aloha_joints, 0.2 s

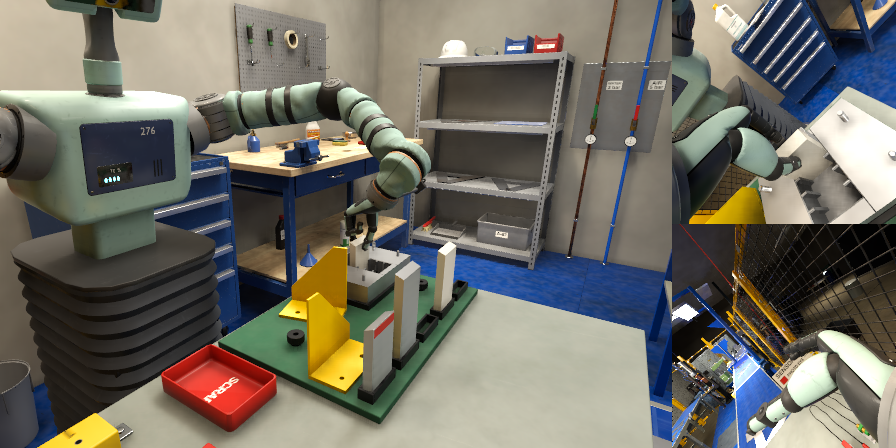R joints 29 113 30 143 -141 85 -36, 386 -234 523, 82 57 -7, 57 -82 -2, 81, tips 13 -10 103, 18 89 104, 3 90 105. L joints 99 50 -109 71 -88 120 -11, 475 244 98, -1 0 -100, 100 -1 -1, 2, tips 13 -29 104, 13 -50 106, 5 -37 53. Torso joints 257. Base. Camera 880 -461 401, -53 80 -30, 83 55 0
[1.736, 0.864, -1.901, 1.242, -1.534, 2.091, -0.184, 0.03, 0.013, -0.029, 0.104, 0.013, -0.050, 0.106, 0.005, -0.037, 0.053, 0.515, 1.980, 0.532, 2.496, -2.457, 1.487, -0.634, 1.00, 0.013, -0.010, 0.103, 0.018, 0.089, 0.104, 0.003, 0.090, 0.105, 0.257, 0.000, 0.000, 0.000]

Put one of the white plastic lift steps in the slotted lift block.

[1.736, 0.865, -1.901, 1.243, -1.534, 2.091, -0.183, 0.00, 0.013, -0.028, 0.104, 0.013, -0.050, 0.106, 0.005, -0.037, 0.054, 0.515, 1.981, 0.532, 2.495, -2.457, 1.486, -0.634, 1.00, 0.013, -0.010, 0.103, 0.018, 0.089, 0.104, 0.003, 0.090, 0.105, 0.257, 0.000, 0.000, 0.000]
